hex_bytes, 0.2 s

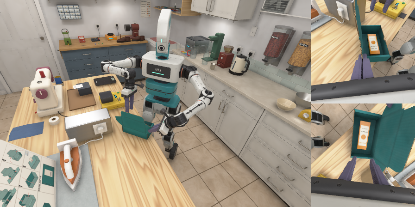R -159 710 883, -6 99 -15, -38 -16 -91, 45. L -5 762 737, -62 71 34, 35 -14 93, 2. Base. Camera 874, 2 59 80, 100 -4 0

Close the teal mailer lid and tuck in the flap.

6F09D076C8EC80981BA647F983B8038E280F8E2FFF800800800
